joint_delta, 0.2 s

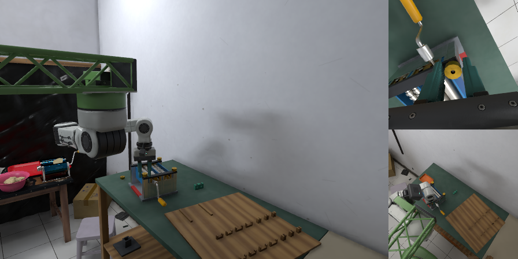R joints -94 81 88 131 -85 -97 -97, 588 153 133, 0 0 -100, -87 49 0, 31. Torso joints 354. Base. Camera -2 -701 569, 72 67 -21, 69 -73 4

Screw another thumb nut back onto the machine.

R501493495500503491296500 B500500500
